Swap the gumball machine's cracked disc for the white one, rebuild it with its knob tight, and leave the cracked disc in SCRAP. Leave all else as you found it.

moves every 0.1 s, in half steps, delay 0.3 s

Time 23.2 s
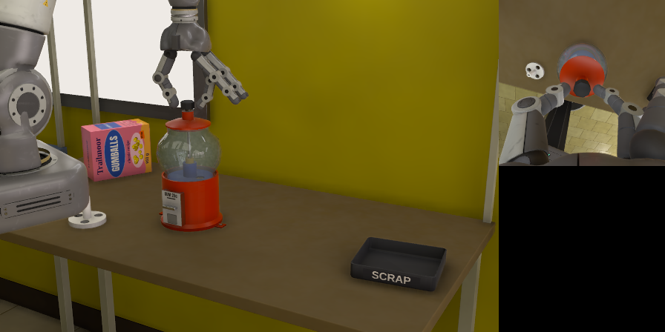C517 R464576627500600500590500456042t500467676i530625657m500532679r470625657e422465547

R500500500500592500500
R500500500500556500500
R500500500500518500500
hold
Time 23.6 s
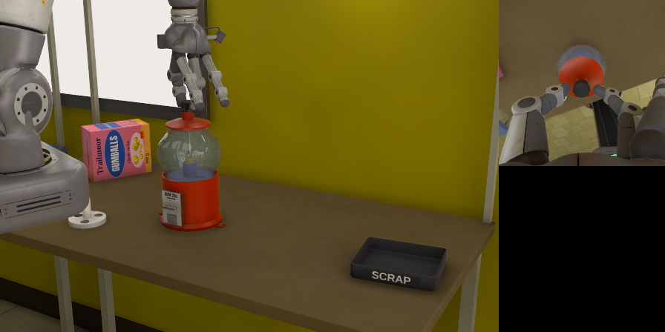C517 R464576627500600500536500407042t500467676i530625657m500532679r470625657e420465549

hold
Rt500504500m500495499
R502500500500498500500t500512500m500487499
Rm500487500
R500500500500500500500t500508500m500493500
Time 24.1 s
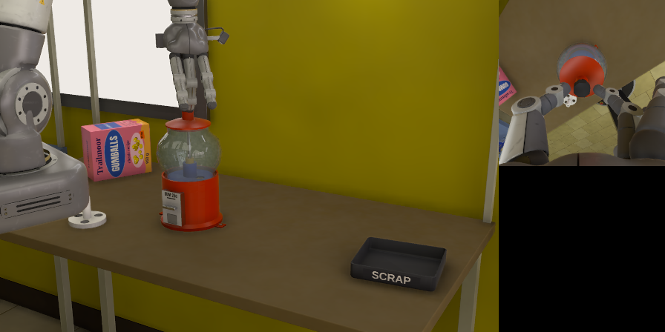C517 R464576627500600500528500404041t500467676i530625657m500531678r470625657e420465549

Rt500505498i500497503m500490496r500497503
R500502498500494500500t500513494i500493506m500477490r500493506e507500495
R500500498500460500500t500519491m500469485r500493506
R500498500500422500500i500492506r500492506
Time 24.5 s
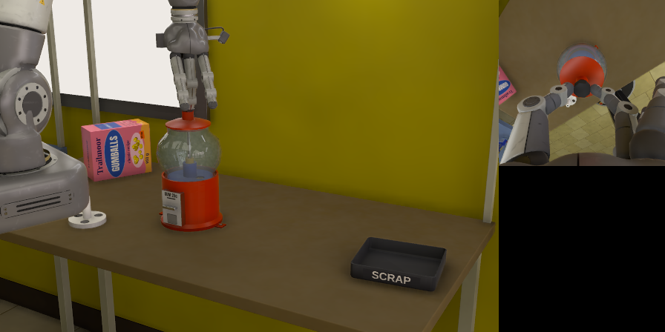C517 R464576627500600500528500404028t500473677i530625657m500525679r470625657e420465549

R500498500500404500500t500522492i500492506m500469486r500492506
R500498500500402500500i500492506r500492506
R500498500500402500500i500492505r500492505
R500498500500402500500i500492505r500492505
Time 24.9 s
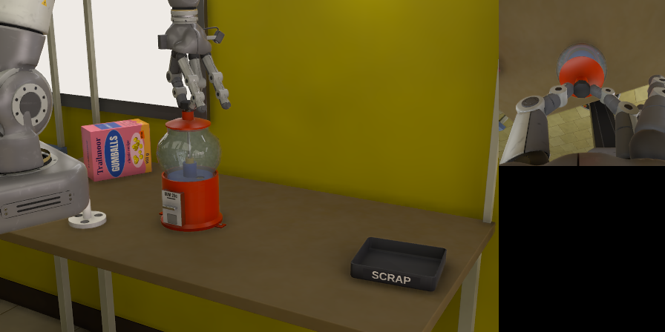C517 R464576627500600500571500430026t500474675i530615664m500523678r470615665e422465548

R500498498500402500500i500492505r500492505
R500498498500404500500i500492505r500492505
R500498500500404500500i500492504r500493504
R500498500500402500500
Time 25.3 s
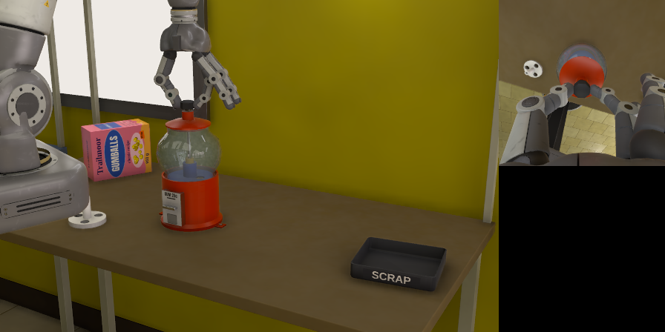C517 R464576627500600500600500497026t500474675i530606671m500523678r470606671e424465546

R500498498500402500500
R500498498500402500500t500521492i500496502r500498501
R500498498500402500500
R500498500500404500500
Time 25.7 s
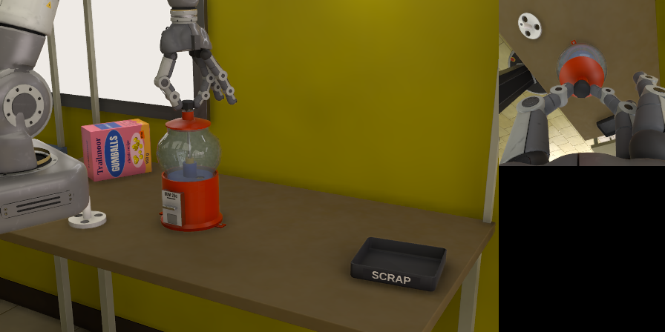C517 R464576627500600500575500566026t500474675i530598675m500523678r470599675e426465545

R500498500500402500500
R500498498500400500500
R500498500500398500500
R500496500500398500500e521504491
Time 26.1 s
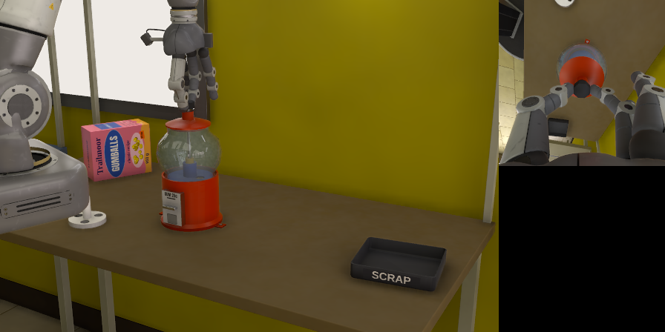C517 R464576627500600500509500600026t500474675i530595677m500523678r470598675e429466544

R500496500500398500500
R502498500500398500500
R500498500500398500500
R500498500500398500500
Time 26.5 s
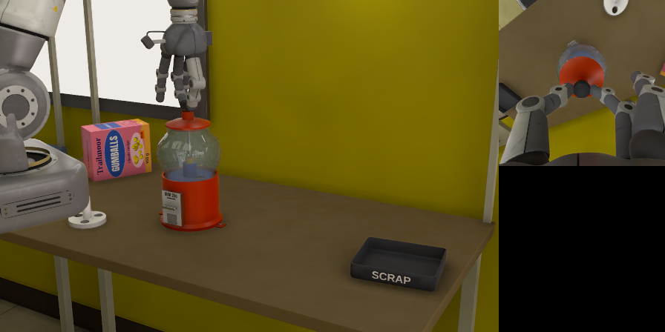C517 R464576627500600500436500577026t500474675i530595677m500523678r470598675e433466542

R500498500500398500500
R500496500500398500500
R500496500500414500500
R500498500500454500500
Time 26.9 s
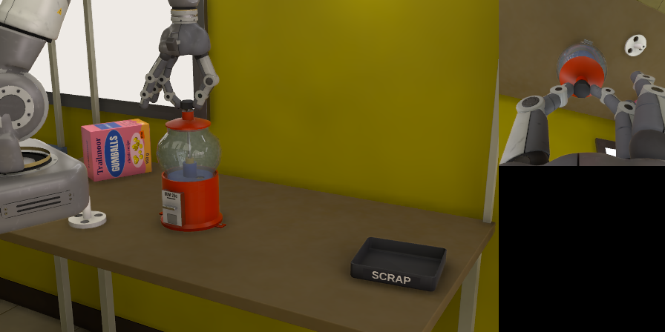C517 R464576627500600500400500508026t500474675i530594677m500523678r470598675e437467540

hold
hold
R500498500500500500500
hold
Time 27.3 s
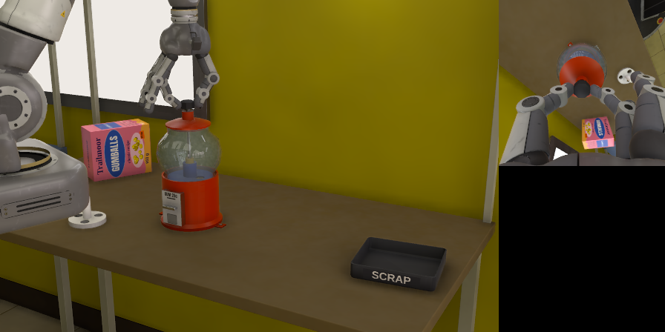C517 R464576627500600500405500468026t500474675i530594677m500523678r470598675e439468539

Rt500513496m500480493r500499500
R500496500500504500500t500502499m500496499r500499500
R500498500500510500500t500499500m500501500r500501500
R500498500500520500500t500498500m500502500r500501500
R500498500500538500500t500497500m500503500
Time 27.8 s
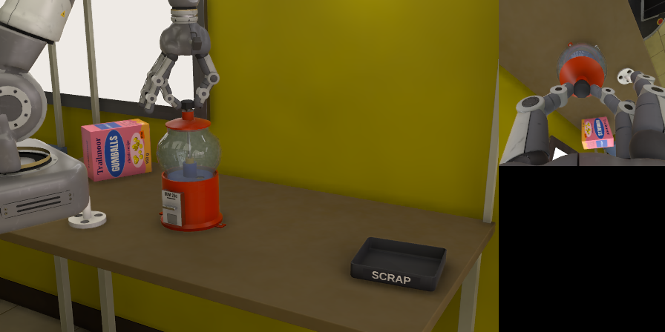C517 R464576627500600500405500470027t500474676i530594677m500524678r470597675e439468539

R500500500500568500500t500495500i500506497m500505500r500504498
R500500500500592500500t500495500i500517491m500505499r500514492
R500500498500600500500i500519489m500503500r500515491
R500500498500600500500i500516490r500512492
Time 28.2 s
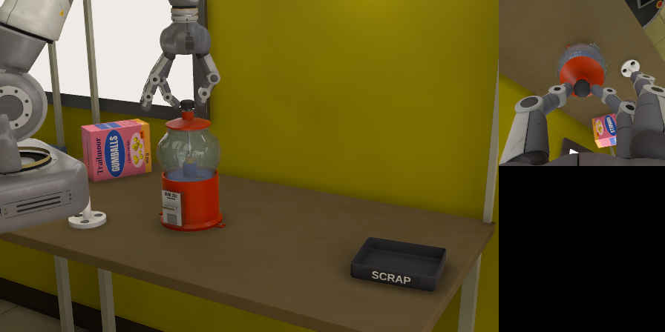C517 R464576627500600500400500501034t500470676i530595676m500528678r470599675e437467540

R500500500500598500500i500513490r500507495
R500500500500598500500i500511491r500512490
R498500500500600500500i500508493r500512490
R498500500500598500500i500505496
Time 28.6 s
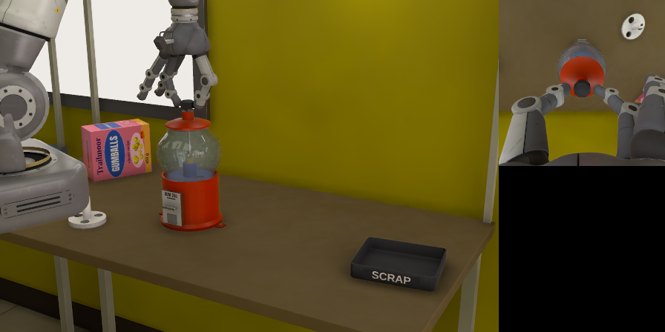C517 R464576627500600500429500570041t500467676i530616664m500531678r470613667e433466542

R500500500500598500500
R502500498500598500500i500501499
R500498498500600500500
R500498500500600500500
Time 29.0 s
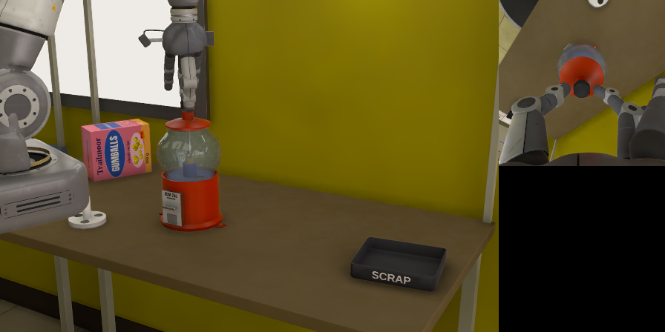C517 R464576627500600500497500600041t500467676i530625657m500531678r470624658e430466544

R500500500500598500500i500503497
R500502500500598500500i500503497
R500500500500600500500
R500498500500600500500i500505496
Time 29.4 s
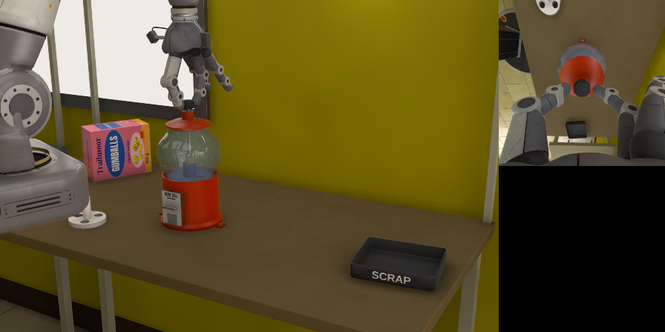C517 R464576627500600500568500574041t500467676i530621660m500531678r470624658e427465545

R500500500500598500500
R500500500500598500500i500504496
R500500500500600500500i500501499
R500500500500598498500
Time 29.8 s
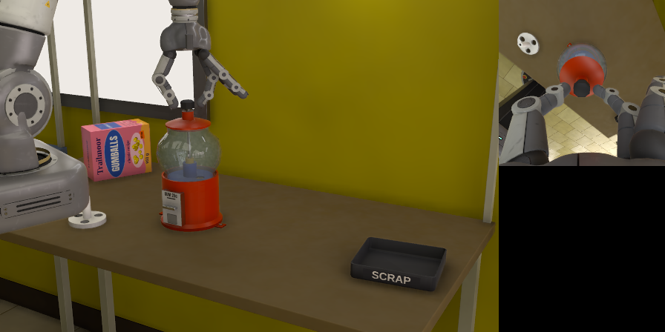C517 R464576627500600500600500506041t500467676i530624658m500531678r470624658e424465547

R500500500500598498500
R498498500500600500500
R500500498500600500500
R500500498500582500500e498500500
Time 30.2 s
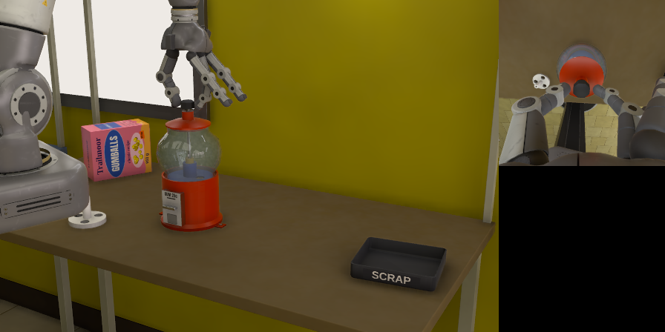C517 R464576627500600500576500435041t500467676i530625657m500531678r470624658e422465548

R500500500500544500500
hold
hold
Rt500502500m500497500
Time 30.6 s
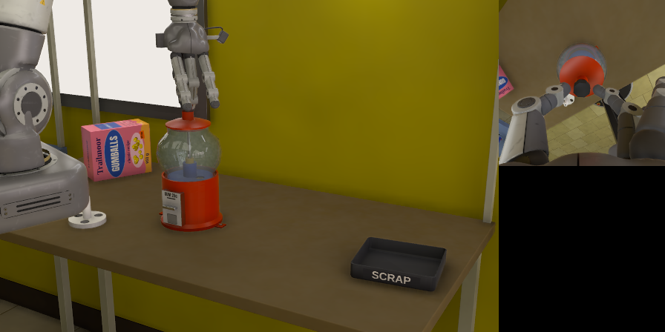C517 R464576627500600500528500404041t500467676i530625657m500531678r470624658e421465548

R500500500500498500500t500511500m500489500
Rt500512500m500488500
Rt500512500m500489500
Rt500502498i500499501m500494497
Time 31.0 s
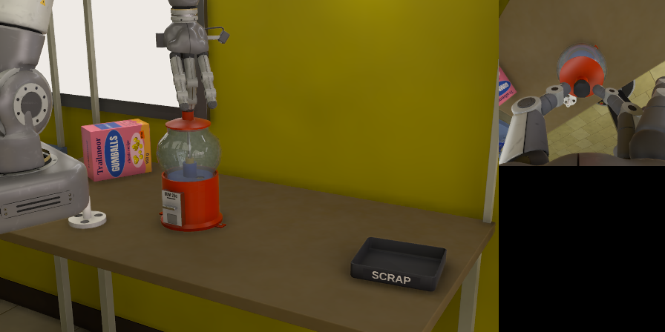C517 R464576627500600500528500404036t500469676i530625657m500528678r470624658e421465548

R500502500500494500500t500509496i500495505m500481492r500497503
R500502498500458500500t500517492i500493506m500470486r500493506
R500500500500422500500t500519492i500492507m500469486r500490508
R500498500500406500500t500521492i500490507m500468486r500492507
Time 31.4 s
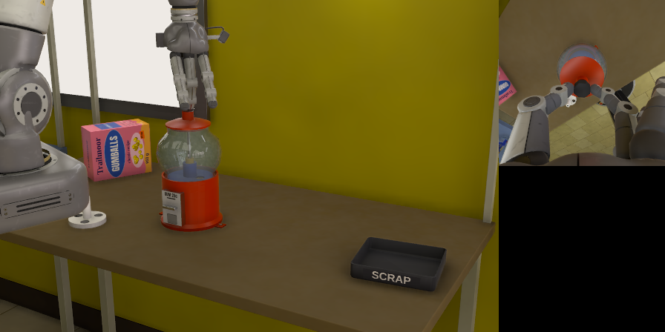C517 R464576627500600500530500405028t500473676i530624658m500524678r470624658e421465548

R500498500500402500500i500493505r500492506
R500498500500402500500t500520493i500494504r500492505
R500498500500402500500i500492505r500495504
R500498498500402500500
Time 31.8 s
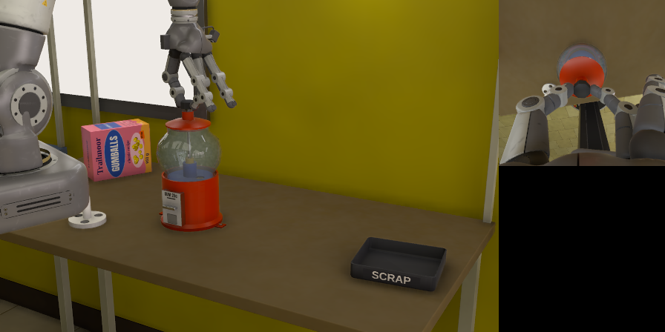C517 R464576627500600500583500444026t500474675i530612668m500523678r470614666e423465547

R500498498500402500500
R500498500500402500500i500495503r500503498
R500498500500404500500
R500498500500404500500
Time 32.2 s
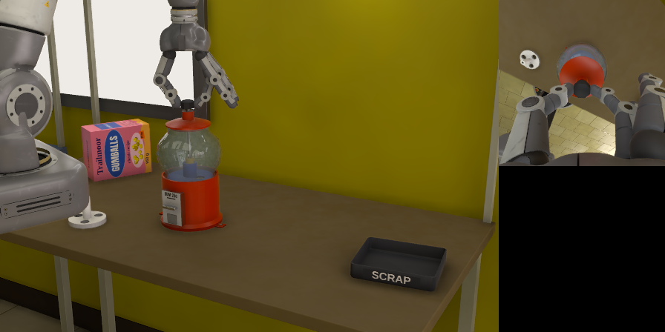C517 R464576627500600500599500516026t500474675i530604672m500523678r470606672e425465546

R500498498500402500500
R500498498500402500500
R500498500500402500500
R500498500500402500500
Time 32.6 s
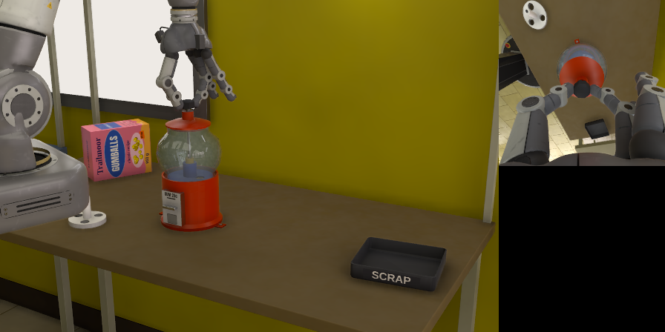C517 R464576627500600500561500579026t500474675i530601674m500523678r470606672e427466545

R500498500500400500500
R500498500500398500500
R500498500500398500500
R500498500500398500500e521504491
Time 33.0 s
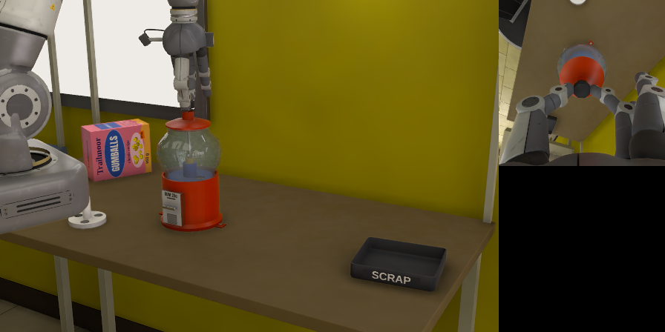C517 R464576627500600500489500599026t500474675i530601674m500523678r470606672e430466543

R500498500500398500500
R502498500500398500500
R500500500500398500500
R500500500500398500500
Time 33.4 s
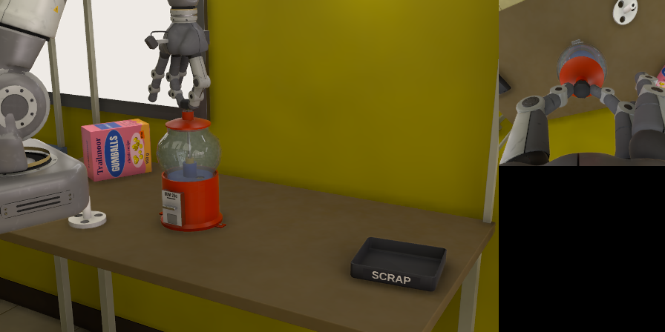C517 R464576627500600500422500563026t500474675i530601674m500523678r470606672e434467541

R500500500500398500500
R500498500500414500500
R500494500500454500500
R498492500
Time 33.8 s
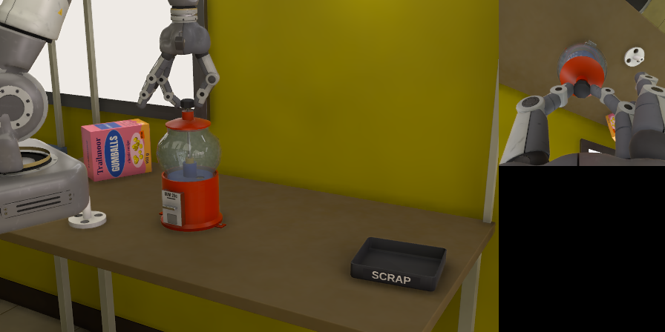C517 R464576627500600500401500488026t500474675i530601674m500523678r470606672e437468540

R500494500
hold
hold
hold
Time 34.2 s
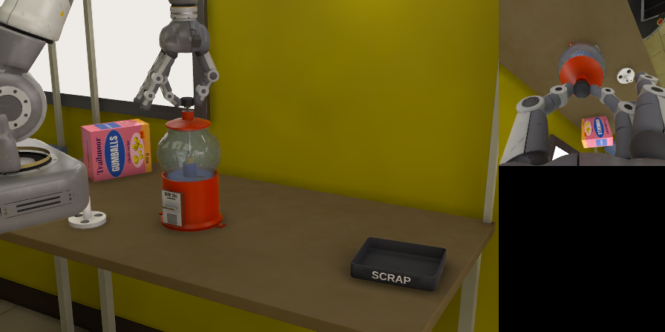C517 R464574627500600500405500468026t500474675i530601674m500523678r470606672e438468539

R500486498
R499472492
R500468474500504500500
R498476453500508500500
R497502433500514500500
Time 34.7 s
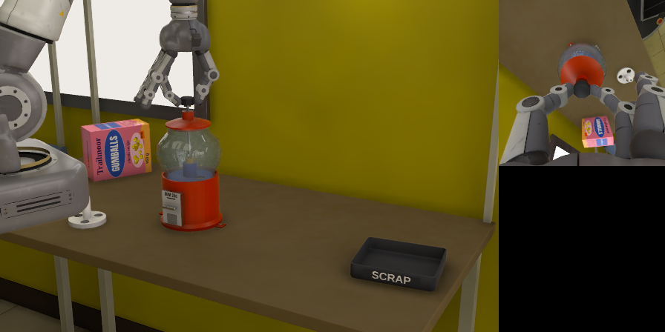C517 R464572627500600500405500469026t500474675i530601674m500523678r470606672e437467538

R497530419500518500500
R499556417498522500500
R498572425498526502500
R499584433500528502500
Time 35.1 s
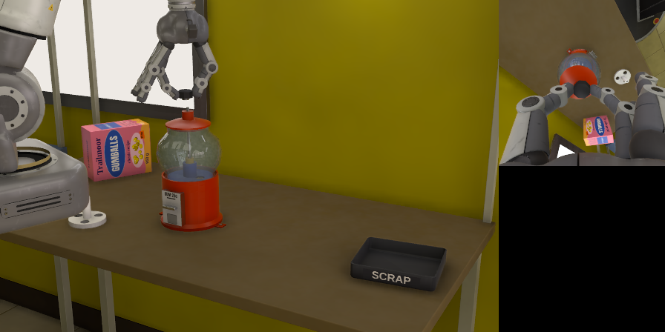C517 R463571615500600501403501477026t500474675i530601674m500523678r470606672e427462530

R499588437500530500500
R498592443500530500500
R497594449500532500500
R498596453498530500500
